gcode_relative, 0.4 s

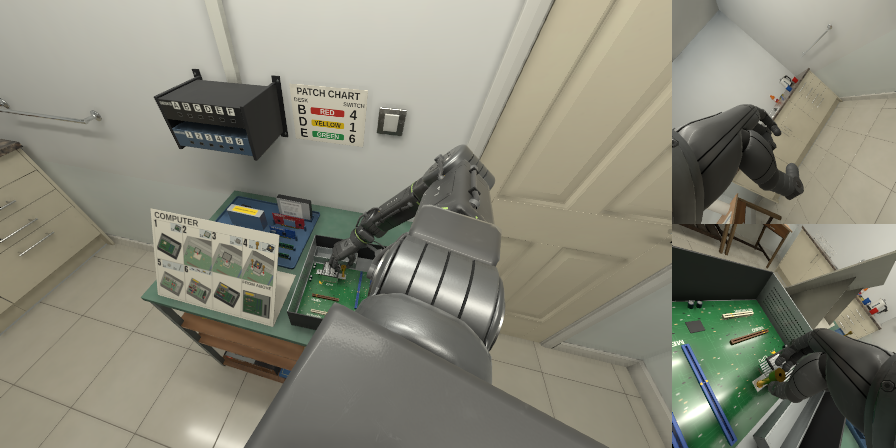R 306 -492 84, 0 0 -100, 75 66 0, 22, tips 12 22 105, 20 57 105, 6 57 105, -8 34 55, -18 32 49. L 530 300 378, 41 8 -91, -90 15 -40, 28, tips 13 -11 91, 13 -67 92, 5 -36 62, -8 -34 55, -18 -33 50. Base. Head -60 46. Camera 92 -71 773, 35 -61 -72, -87 -50 0

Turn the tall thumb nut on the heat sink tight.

T1 G91 G1 X-1.5 Y-1.1 Z-0.3 A0.0 B0.2 C13.6 S20.9
T2 G91 G1 X0.4 Y-0.2 Z-0.1 A0.0 B0.0 C0.0 S28.5
